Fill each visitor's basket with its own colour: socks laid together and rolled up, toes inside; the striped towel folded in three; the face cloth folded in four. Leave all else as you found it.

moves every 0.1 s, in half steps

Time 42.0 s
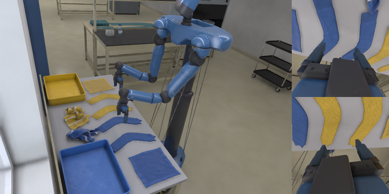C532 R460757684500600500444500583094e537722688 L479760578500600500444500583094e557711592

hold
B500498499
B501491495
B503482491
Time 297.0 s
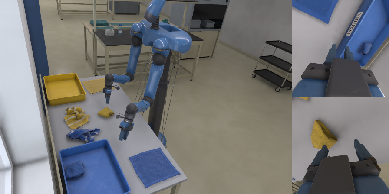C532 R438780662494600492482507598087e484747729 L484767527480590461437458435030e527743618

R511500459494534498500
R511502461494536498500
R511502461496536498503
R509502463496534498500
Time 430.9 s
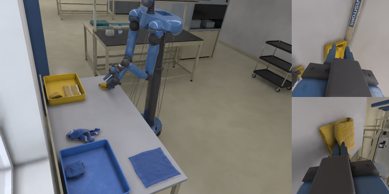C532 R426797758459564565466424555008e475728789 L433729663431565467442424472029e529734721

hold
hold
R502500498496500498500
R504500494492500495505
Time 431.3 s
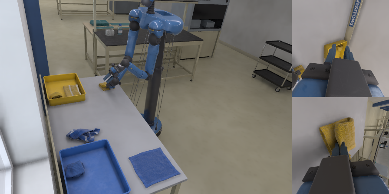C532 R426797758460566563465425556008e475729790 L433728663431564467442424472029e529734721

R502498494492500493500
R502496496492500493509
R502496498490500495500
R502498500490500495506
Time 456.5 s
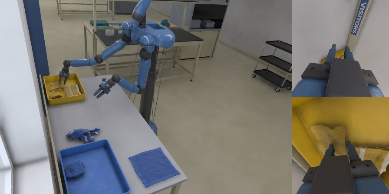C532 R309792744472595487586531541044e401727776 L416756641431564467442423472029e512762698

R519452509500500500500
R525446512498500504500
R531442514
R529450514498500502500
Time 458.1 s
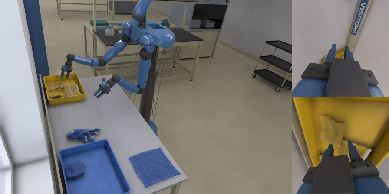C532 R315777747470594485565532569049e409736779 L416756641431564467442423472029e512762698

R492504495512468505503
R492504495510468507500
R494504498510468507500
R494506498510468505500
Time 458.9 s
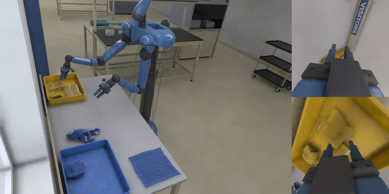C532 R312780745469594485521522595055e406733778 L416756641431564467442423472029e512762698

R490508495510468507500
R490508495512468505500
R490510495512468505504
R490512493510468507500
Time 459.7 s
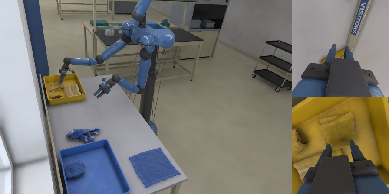C532 R307786742468593484471506595061e402729776 L416756641431564467442423472029e512762698

R494516496510470505500
R496518498506482502500
R496520498
R496522498
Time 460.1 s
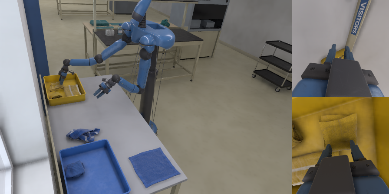C532 R306790742468593484460502592061e401727776 L416756641431564467442423472029e512762698

R496522498
R496526500
R498526500
R498520500
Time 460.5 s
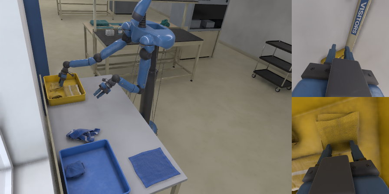C532 R306796741468593484461502592061e399724775 L416756641431564467442423472029e512762698

R500516500
hold
R502504500500500500497
R500502500500500500509
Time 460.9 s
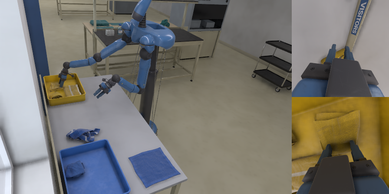C532 R306797741468593484460502592061e398723775 L416756641431564467442423472029e512762698

hold
hold
hold
hold
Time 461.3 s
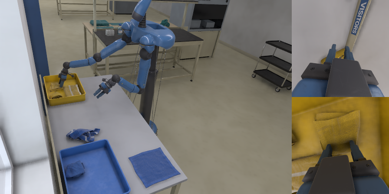C532 R305797741468593484460502592060e398723775 L416756641431564467442423472029e512762698

hold
hold
R502492500
R502484500
R504474500
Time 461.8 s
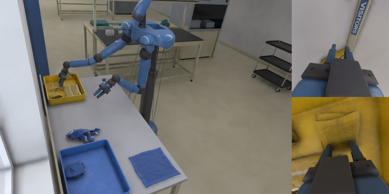C532 R306795741468593484460502592060e399724775 L416756641431564467442423472029e512762698

R508462503500500500497
R512456505502496502500
R516454507502492502496
R524452508504484504500
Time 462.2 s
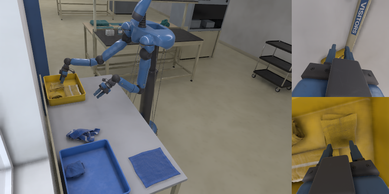C532 R309785743467593484456500590056e403730776 L416756641431564467442423472029e512762698

R529450508507476509496
R541450509509474509500
R549448510507474509500
R545456509506478506500
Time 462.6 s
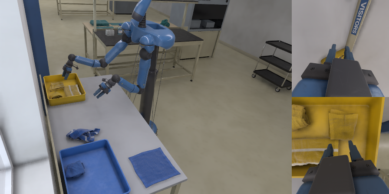C532 R318774745464592482440492580052e412739779 L416756641431564467442423472029e512762698

R535468509506484504500
R518484503
hold
R498500500500500500500
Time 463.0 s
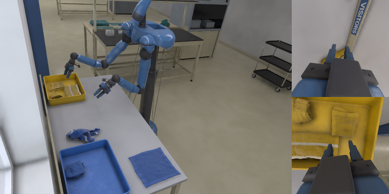C532 R321771745464592483437489577052e415742780 L416756641431564467442423472029e512762698

R500500500
hold
R502498498
R511494493498502500500 L506500496496506496500
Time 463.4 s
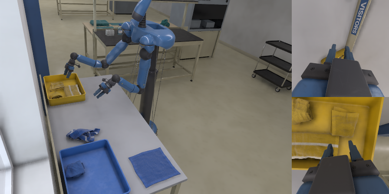C532 R322771745464591482437490577052e415742780 L416756641431564467442424473029e512762698

R519486487496506500500 L513502493493512491504
R534480478494512500500 L521504487489516485500
R544476471494514500500 L527506484483522481507
R548476467494514498500 L529506484481524481500
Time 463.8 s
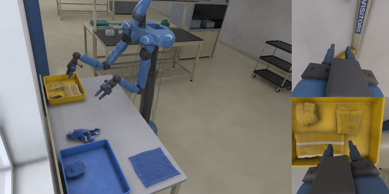C532 R329766740462591482444493582052e419744778 L421757638434569470430429489036e511762697

R548476467492516497500 L529506486483524479500
R547480465492516499500 L525506490483524479500
R547486465492516499500 L523504494483524479504
R549492463492516497500 L520504499483526481500
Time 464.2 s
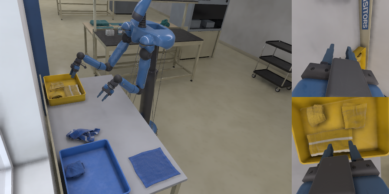C532 R340762732461590481454499589052e425747776 L427758636441575472420441512040e510762695

R551496462492516495500 L516506503483526485500
R553498460490516495500 L516506505483528487500
R553500460490516493500 L516504507485530489500
R553502460490516493500 L514504507485530489500
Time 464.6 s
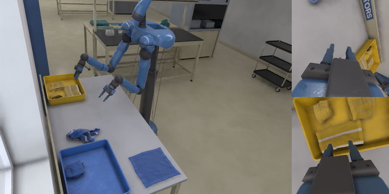C532 R350762725462590480465506593052e431750773 L430759637442578475420451533040e510762695

R553500458490518493500 L514504507485530489504
R555500456490518493500 L516504507485530489500
R553500456492516493500 L516506507483530491505
R553502454492516493500 L515506509485532491500
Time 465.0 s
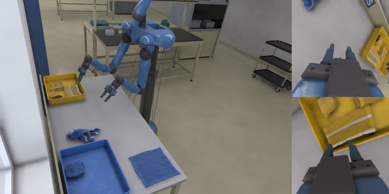C532 R362762715463591479478513597052e436751771 L433761638443579479427463557040e512762696

R555502454490518493500 L515506509485532489506
R557502454490518493500 L516504507485530489500
R558502452490516493500 L515504509485530489508
R556504450490516495500 L513506509485530491500
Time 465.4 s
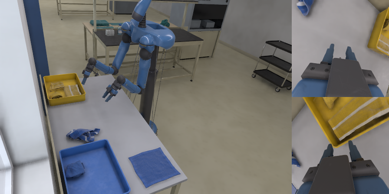C532 R376763703465591477493522597052e441752768 L436762640445582483442478579046e512762697

R556504450490518495500 L515506511485530491509
R560504448490518493500 L515506511483530489500
R558506448490516493500 L515506509485530489500
R545506457492512495500 L514504507489524491500
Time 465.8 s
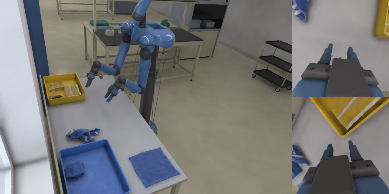C532 R389764692465591476507528596052e446752764 L440763643448584485461491592049e514762698

R532504470494508496500 L510502505490516493500
R517500485 L504502504494508498500
R506500494
R500500500500500500500
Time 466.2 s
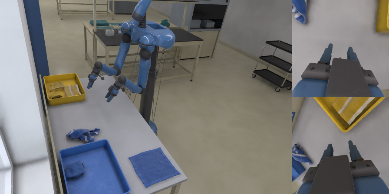C532 R392765689466591475510530595052e448752763 L441764643449585485465495594049e514762699

hold
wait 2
B500502500
B500506500
B500512500
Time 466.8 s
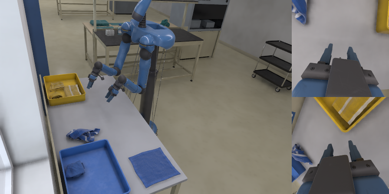C532 R392765689466591475510530595052e448752762 L441764643449585485465496594049e515762698

L502500496 B500519500
B500526501
B500531501
B500536500
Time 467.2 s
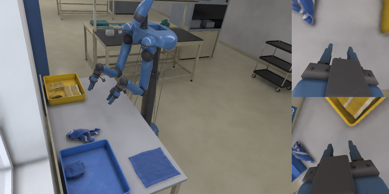C532 R397765679466591475510530595052e453752752 L446764633449585485465496594049e519762688

B500541500
B499546501
B499549501
B500552501
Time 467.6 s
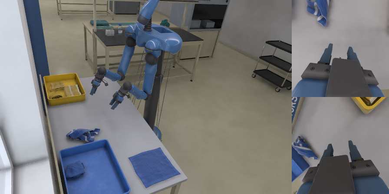C532 R406765661466591475510530595052e462752734 L455763615449585485465496594049e528762670

B500555501
B500557501
B499557500
B500558501
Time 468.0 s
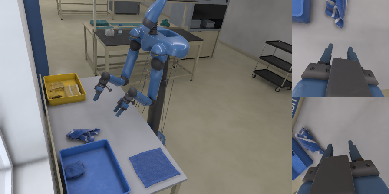C532 R416765641466591475509530595052e473752712 L465764595449585485465495593049e540762648

B500558501
B500557501
B499554500
B499552501
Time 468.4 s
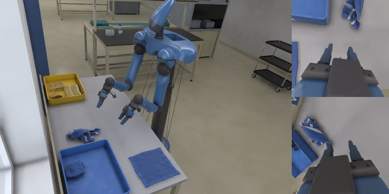C532 R429765615466591475509530595052e484752689 L478764570449585485465495593049e551762626

B500549501
B500545501
B500541500
B500536500
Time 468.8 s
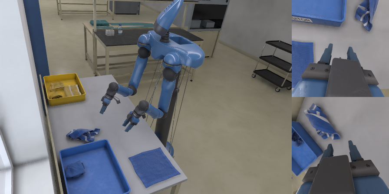C532 R438765597466591475509530595052e493752671 L487764551449585485464495593049e560762608

B500531500
B499524501
B499518501
B500512500
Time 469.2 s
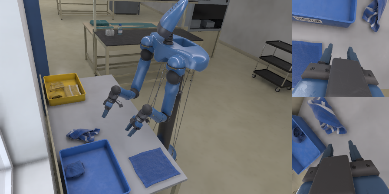C532 R443765586466591475509530595052e498752661 L493764541449585485464495593049e566762598

B500506500
hold
hold
hold
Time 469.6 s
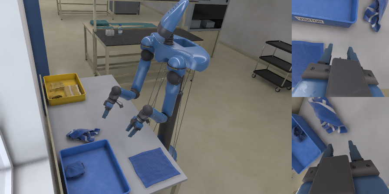C532 R444765586466591475509530595052e499752660 L493764540449585485464495593049e566762596

hold
hold
R492512497504500494500
R482524499509500489503
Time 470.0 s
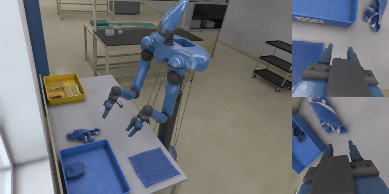C532 R443766585468591476509528595052e498752659 L493764540449585485464495593049e566762596

R474538498513502483500
R470550498516502477505
R470556498516500475500
R472556498516500477500
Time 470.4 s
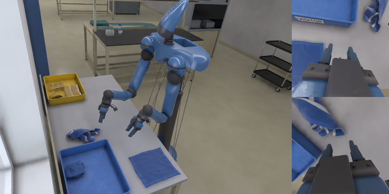C532 R437776585483598487513516598057e491747654 L493764540449585485464495593049e566762596

R476558496516500479500
R478556496511500481500
R484546497507500484500
R488532497505500488500
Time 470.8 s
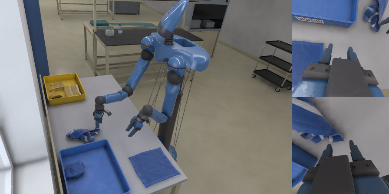C532 R432788584497600496515504599057e483740649 L493764540449585485464495593049e566762596

R496516498
R500504500502500500500
hold
R500498500
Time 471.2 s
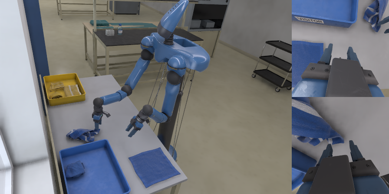C532 R432791584500600498515502599057e482738647 L493764540449585485464495593049e566762596

R500500500
R500510500
R502520502498500500497
R502530502
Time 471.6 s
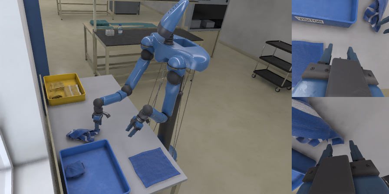C532 R432793584500600498515502599057e482739648 L493764540449585485464495593049e566762596

R502536502
R502534502
R502530502
R500522500
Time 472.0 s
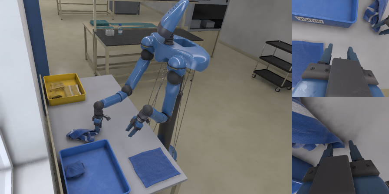C532 R432800584500600497515503599054e482739648 L493764540449585485464495593049e566762596

R500516500
R500510500
R500506500
hold
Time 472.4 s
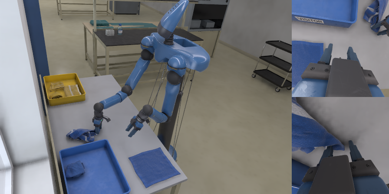C532 R432803584499600497515503599054e482739648 L493764540449585485464495593049e566762596

hold
R500502496500500500490
R500502494500500500481
R499502492
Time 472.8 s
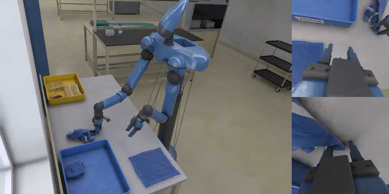C532 R432803583499600497515503599048e482739648 L493764540449585485464495593049e566762596

R499502492498500500477
R500502494
R500502494498500500490
R499500492496500500490
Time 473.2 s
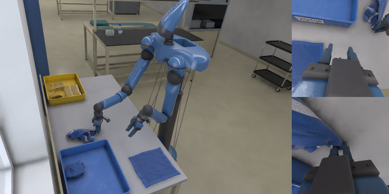C532 R432803582499600495515505599016e482738647 L493764540449585485464495593049e566762596

R498502494
R500502496
hold
R500502500500500500493
